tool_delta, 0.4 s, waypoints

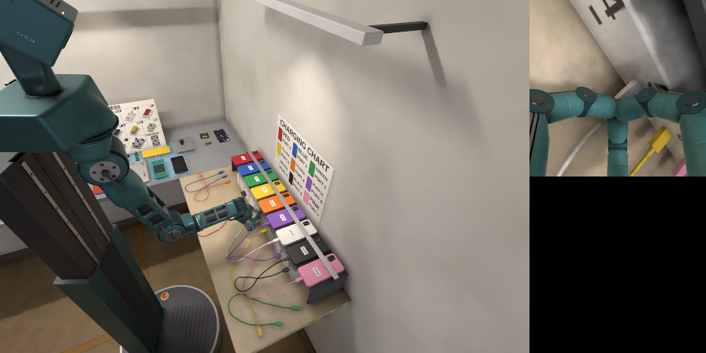R -14 986 781, 50 84 23, 73 -26 -63, 0, tips 0 -9 136, 5 3 134, -9 5 137. Base. Camera 1016, 2 67 75, 100 -3 0

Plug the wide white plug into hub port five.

R498500499500500500499t500512492i489494491m515492488 B500500500
